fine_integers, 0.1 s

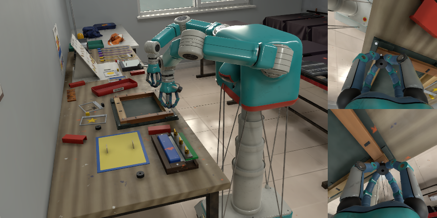R 416 -378 73, 0 -1 -100, -97 -25 0, 22, tips 0 -18 122, 19 0 122, 0 18 123, -17 0 123. L 396 -64 70, 1 0 -100, 34 94 0, 21, tips 0 13 122, 17 0 123, 0 -21 123, -17 0 123. Base. Camera 632 1284 672, -14 -90 -41, -98 18 -6
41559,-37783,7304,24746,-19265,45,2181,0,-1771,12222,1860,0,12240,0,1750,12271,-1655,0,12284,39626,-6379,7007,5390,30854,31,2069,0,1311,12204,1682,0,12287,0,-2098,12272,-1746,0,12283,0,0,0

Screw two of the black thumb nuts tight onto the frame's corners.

41606,-37694,7163,25480,-18276,36,665,0,-843,11806,360,-200,11540,-100,249,11570,-55,-200,11484,39519,-6452,6970,4312,31033,35,588,-100,204,11541,182,100,11487,-500,-398,11473,-255,100,11583,-4,0,0
